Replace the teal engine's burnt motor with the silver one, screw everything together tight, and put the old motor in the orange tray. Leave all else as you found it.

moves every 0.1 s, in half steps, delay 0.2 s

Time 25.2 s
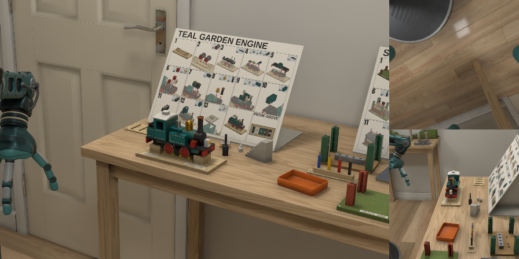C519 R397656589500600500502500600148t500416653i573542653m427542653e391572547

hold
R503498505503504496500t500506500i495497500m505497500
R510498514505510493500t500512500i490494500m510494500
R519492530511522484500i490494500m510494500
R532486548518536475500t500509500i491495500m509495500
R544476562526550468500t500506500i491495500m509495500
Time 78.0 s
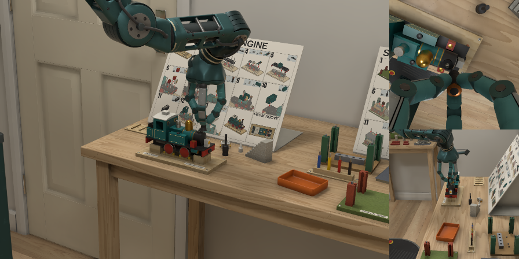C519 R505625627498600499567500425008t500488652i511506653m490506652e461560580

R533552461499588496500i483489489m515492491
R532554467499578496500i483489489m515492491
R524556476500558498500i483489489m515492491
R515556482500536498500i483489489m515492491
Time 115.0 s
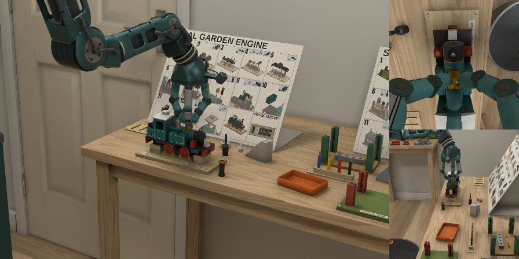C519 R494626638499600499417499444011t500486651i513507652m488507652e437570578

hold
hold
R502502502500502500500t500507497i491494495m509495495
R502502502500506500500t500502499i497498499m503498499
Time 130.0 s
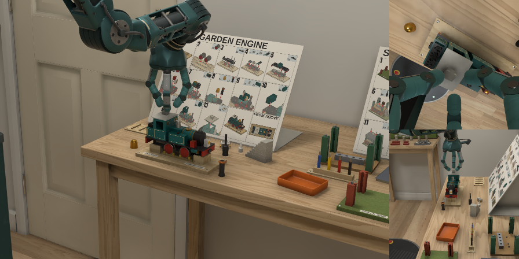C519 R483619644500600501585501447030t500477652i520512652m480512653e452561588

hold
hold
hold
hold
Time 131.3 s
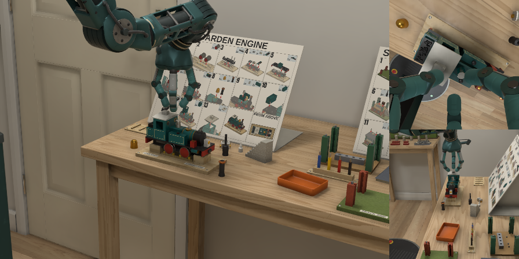C519 R485618644500600500585500447038t500473654i524514654m476514654e452561588

Rt500457496i540523496m460523496
Rt500475495
Rt500490497
hold
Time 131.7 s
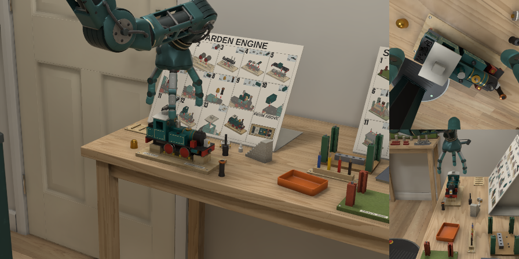C519 R485618644500600500585500447144t500419654i569540654m431540654e452561588

hold
hold
Rt500498499i502501498m499501498
Rt500501500i492495503m509495503
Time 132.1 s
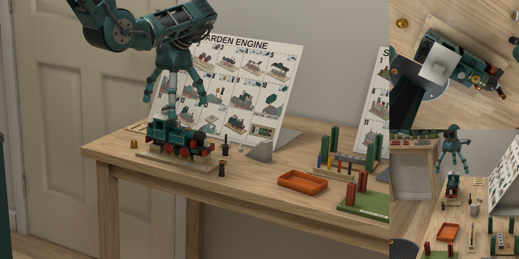C519 R485618644500600500585500447148t500415653i573542653m427542653e452561588

Rt500501500
Rt500501500i491495503m509495503
Ri493496502m508495502
hold
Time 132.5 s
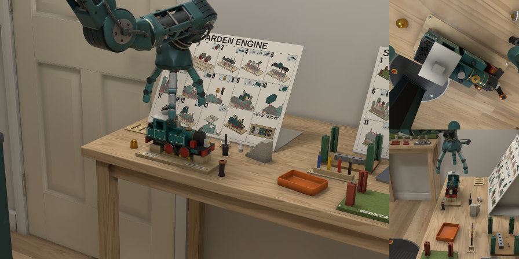C519 R485618644500600500585500447140t500416653i566538655m435538655e452561588

Ri495497501m505497501
Rm504497500
Ri497498500m504498500
Rt500499500i497498500m503498500
Rm504498500
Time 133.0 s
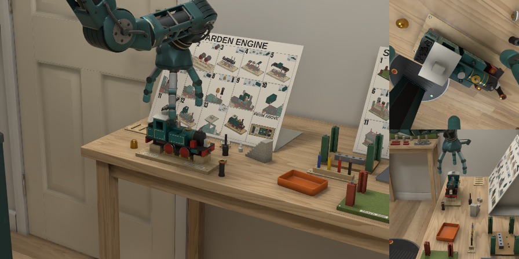C519 R485618644500600500585500447128t500416652i558534656m443533656e452561588

Ri497498500
R500502500t500499500m503498500
R500518498t500499500i497498500m503498500
R501538496t500499500
R501562496t500499500i497499500m503499500
R500574500
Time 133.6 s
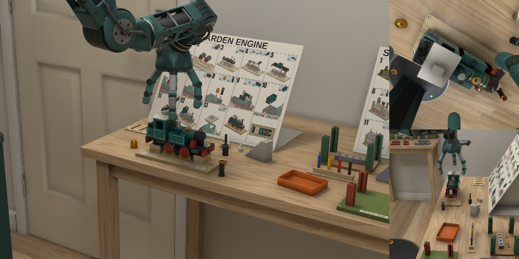C519 R485622643500600500585500447123t500414652i555532656m448530656e452561588

R500568500i498499499m502499499
R500548500i498499499m502499499
R500526500i498499499m502499499
Ri497498499m502499499
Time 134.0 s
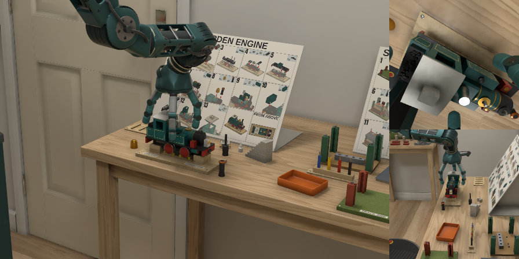C519 R485635643500600500585500447119t500413652i552530656m450529655e454560590

Ri497498499m503498499
Rt500499499i497498499
Rt500506501i506503498m497502498
Rt500509500i502501498m500500498
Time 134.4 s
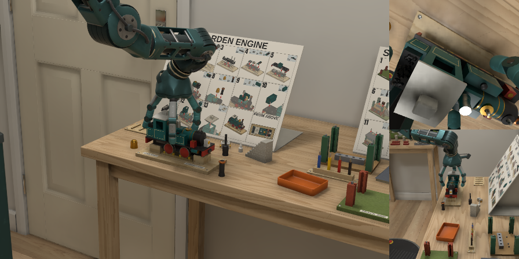C519 R485636643500600500585500447114t500413652i549528655m453527654e454559590

Rt500512500i500500498m502499498
R500502500t500511500i498499499m503498499
Rt500511500i497498500m504498500
Rt500506500i496498500m505497500
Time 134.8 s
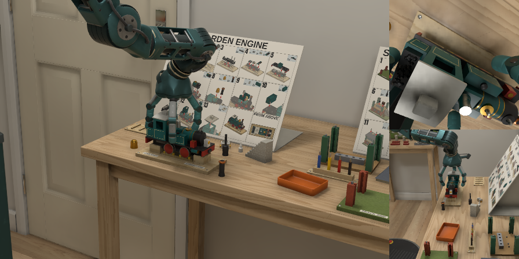C519 R485637643500600500585500447107t500425652i550529653m454526652e454559590

hold
Ri496498500m504497500
Ri496498500m504498500
Ri496498500m504498500
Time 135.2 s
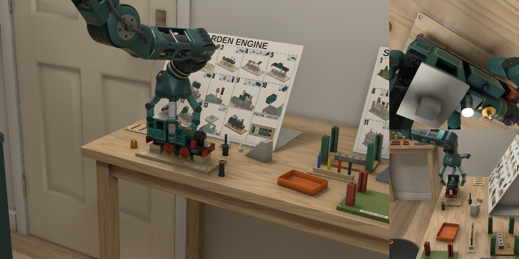C519 R485637644500600500585500447098t500428652i546527653m459524652e454559590

Ri496498500m504498500
Ri496498500m504498500
R502500500i496497500m504498500
Ri496497500m504498500
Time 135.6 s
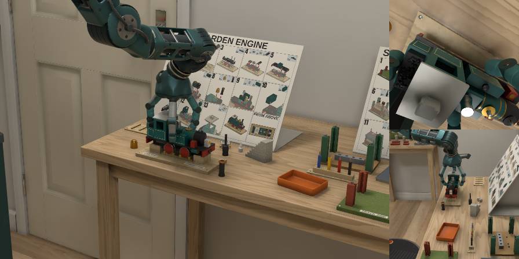C519 R485637643500600500585500447092t500428652i542524653m463521652e454559590

Ri496497500m504498500
Ri495497500m499500500
Ri495497500m499500500
Ri495497500
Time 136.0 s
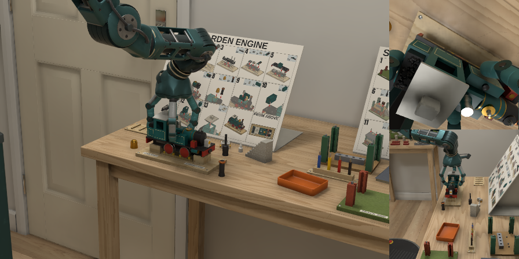C519 R485637643500600500585500447087t500428652i537521653m465520653e455559590

Ri495497500
Rt500516501i494497499m507496499
Rt500524501i486492496m516491496
Rt500531499i478487491m524486491
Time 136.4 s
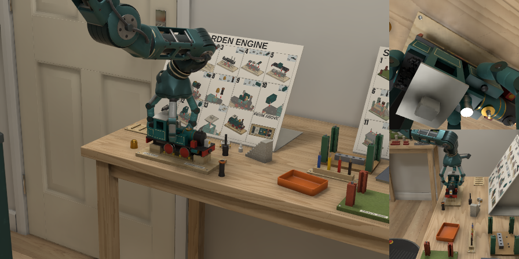C519 R485636644500600500585500447084t500429652i534520653m465520653e455559590

Rt500530499i475486489m526485489
hold
Ri475486490
Ri475486490m525486490
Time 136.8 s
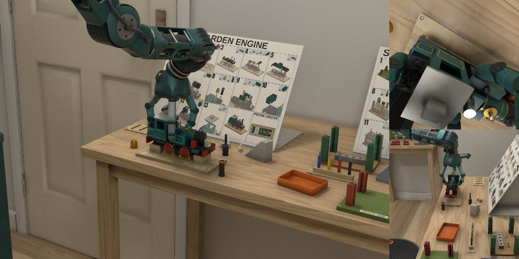C519 R484637644500600500585501447078t500434652i533519652m467519652e454559590

Ri475487490
Ri475487490m525486490
R502496498i475487490m525486490
R500492500i475487490m525486490
R500484500i475487490m525486490
R502476500i475487490m526486490
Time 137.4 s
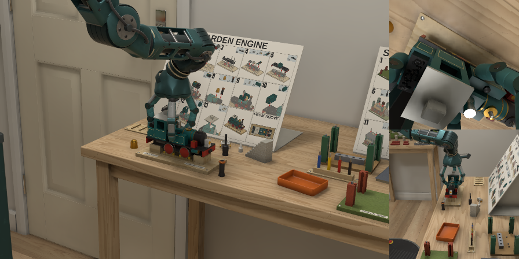C519 R484636644499600500585501447077t500434652i533519652m467519652e454560590

R504466499t500525499i474487490m526487490
R504460499i474487489m526487489
R504458499i474488489m526487489
R504458499i473488489m527487489
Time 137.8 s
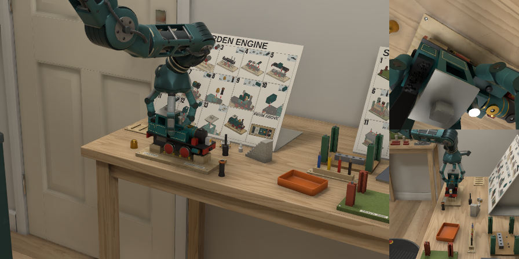C519 R484631644499600500585501447075t500438652i532519652m467519652e453561589

R504458499i473488489m527488489
R502458498t500522499i473489489m527488489
R502462500i473489489m527488489
R500468500i473489489m527489489
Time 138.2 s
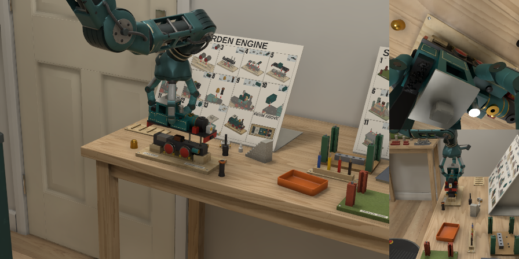C519 R484623644499600500585501447075t500438652i532519652m467519652e452561588

Ri472490489m528489489
R498492500i472490489m528489489
Ri472490489m528490489
Ri472491489m528490489
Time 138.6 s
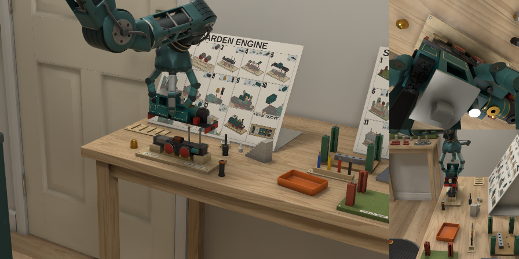C519 R484620644500600500585500447074t500439652i532519652m467519652e452561588

Ri471491489m529490489
Rt500520499i471491489m529490489
Ri471491489m529490489
Ri471491489m529490489
Ri471491489m530491489
Rt500519499i470492488m530491488
Ri470492488m530491488
Ri470492488m530491488
R502498498500502500500t500518499i470492488m531491488
R509498497500506500500i470492488m531491488
R515496496498512500500i469492488m531491488
R526496492498520498500i469492488m531492488
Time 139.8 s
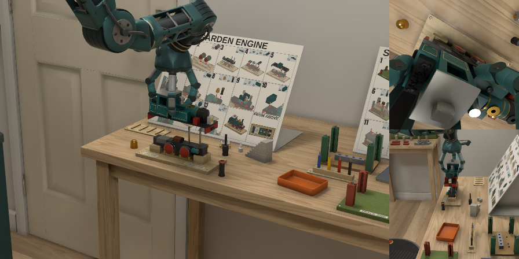C519 R485620644499600500584501446074t500439652i532519652m467519652e452561588

R534498490500528498500t500517499i469492488m531492488
R541498487500534500500i469493488m531492488
R545496487500536500500i469493488m531492488
R547496488500536498500i469493488m531492488
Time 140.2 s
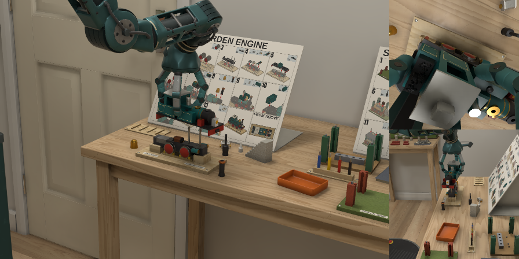C519 R491620642499600500573500431074t500439652i532519652m467519652e454561587

R547498486500536498500t500516499i469493488m531493488
R545498485500536500500t500516500i469494488m531493488
R547496486500538500500i469494488m531493488
R547496488498538498500i469494488m531493488
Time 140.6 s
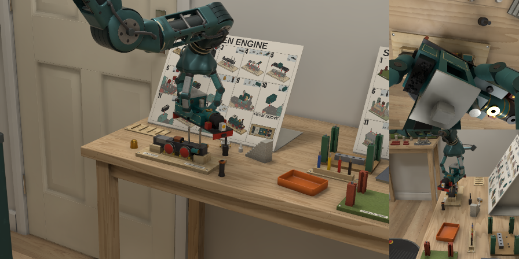C519 R501620639499600500553500415074t500439652i532519652m467519652e458560585

R547496488498536498500t500515500i469494489m531494489
R545496487500536498500i469494489m531494489
R547498486500536498500i469494489m531494489
R545498485500536500500i469494489m531494488
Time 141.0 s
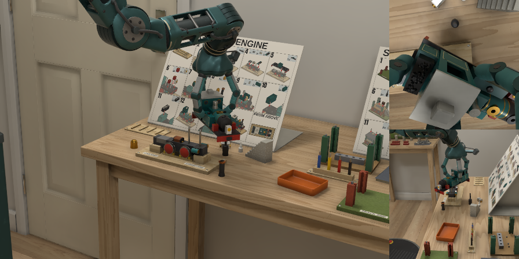C519 R511620637500600500528500404074t500439652i532519652m467519652e461559584

R545496487500538500500i469494489m531494489
R547496488498538498500i469494489m531494489
R547498486498536498500i469494489m531494489
R545498485500536498500i469494489m531494489
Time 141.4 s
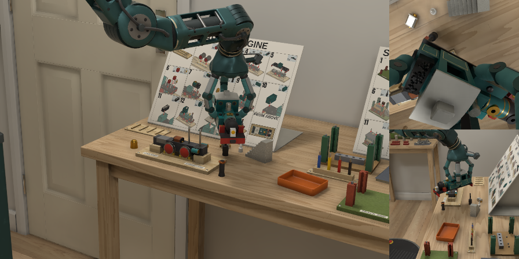C519 R520620634499600500502500400074t500439652i532519652m467519652e464557583

R545496487500536498500i469494489m531494489
R547496488500536500500i469494489m531494489
R547496486498536500500i469494489m531494489
R547496486498538500500i469494489m531494489
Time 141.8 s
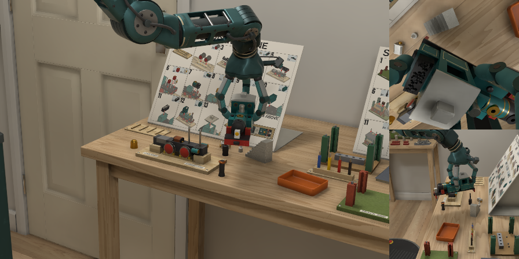C519 R530620632499600500476500403074t500439652i532519652m467519652e468554583

R545496487500538498500i469494489m531494489
R547496488500536498500i469494489m531494489
R545496487498536500500i469494489m531494489
R545496487498536500500i469494489m531494489
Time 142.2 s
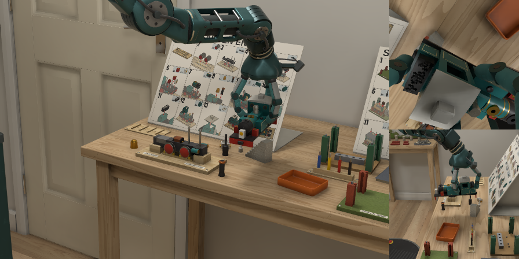C519 R539620629499600500451500413074t500439652i532519652m467519652e473550584

R543496487500534498500i469494489m531494489
R536498490500528498500i469494489m531494489
R528498493500522500500i469494489m531494489
R517502495498514500500i469494489m531494489
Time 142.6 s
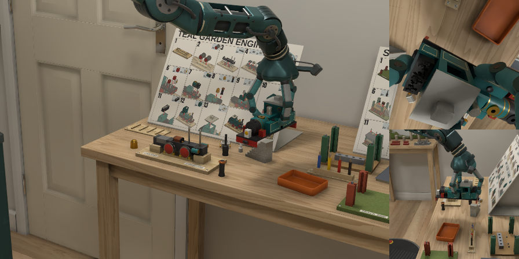C519 R548620627500600500432500427074t500439652i532519652m467519652e479543586

R511504496498508500500i469494489m531494489
Ri470494489m531494489
Ri469494489m531494489
Ri469494489m531494489
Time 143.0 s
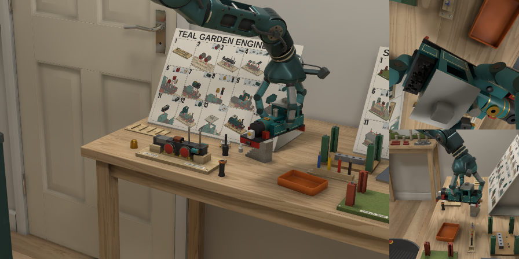C519 R551621626499600500427499432074t500439652i532519652m467519652e484537588

Ri469494489m531494489
Ri469494489m531494489
R500502500i469494489m531494489e498508500
R500516500i469494489m531494489e498520500
R500532500i469494489m531494489e500536500
R500546500i470494489m531494489e502540502
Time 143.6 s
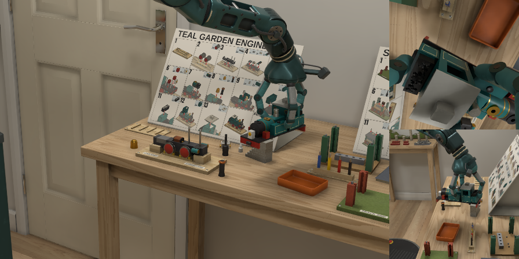C519 R551622626500600499427499432074t500439652i532519652m467519652e483539588

R500554500i469494489m531494489e513528506
R500554500i469494489m531494489e517516509
R502548500i469494489m531494489e511526506
R500546500i470494489m531494489e504540503
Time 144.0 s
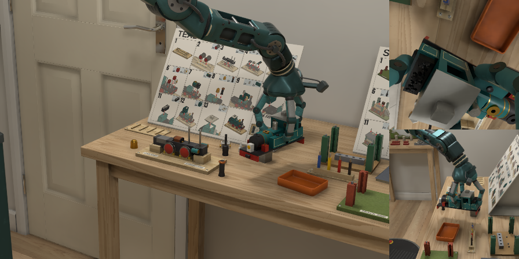C519 R551632626499600499427499432074t500439652i532519652m467519652e485545589

R500546500i470494489m531494489e500546500
R500542500i469494489m531494489e494556497
R500532500i469494489m531494489e481578491
R500518500i469494489m531494489e483556493
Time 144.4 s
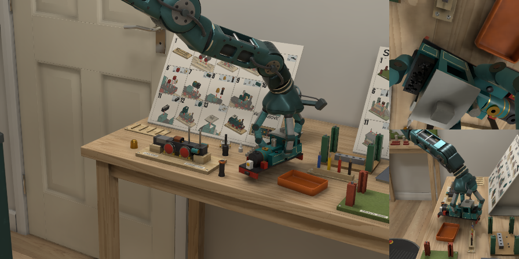C519 R551642626500600500427499432074t500439652i532519652m467519652e485555589

Ri470494490m530495490e492522497
Ri471495490m529496490
Ri472495491m529495491
Ri471495490m530495490
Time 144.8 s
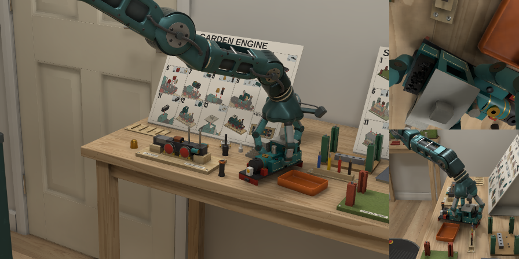C519 R551645626500600499427499432074t500439652i532519652m467519652e484562588

Ri470494490m530495490
Rt500514500i477493493m523493493
Rt500506502i485497498m516498498
Rt500493503i507508504m491510505
Rt500481501i530519503m468520503
Rt500479499i537521500m463522500
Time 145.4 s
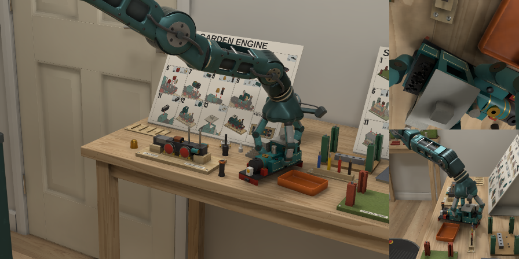C519 R551645626500600499427499432075t500438653i533519652m467519652e484562588

Rm470518496
Rt500493499i517510496m485509496
hold
hold
